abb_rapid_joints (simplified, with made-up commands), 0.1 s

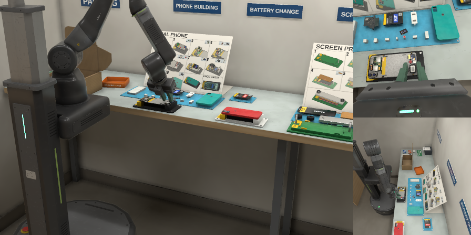R joints 68 44 106 70 35 53, 301 -335 50, 58 -1 -81, -3 -100 0, 23. Torso joints 459. Camera -1311 -1083 646, 85 37 -36, 40 -92 0
MoveAbsJ [67.7,44.2,105.9,69.5,34.9,53.0], v10, fine, tool0;
g_MoveTo 22.9;
Set_torso [458.9];

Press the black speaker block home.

MoveAbsJ [67.8,44.3,105.9,69.5,34.9,52.9], v10, fine, tool0;
g_MoveTo 6.9;
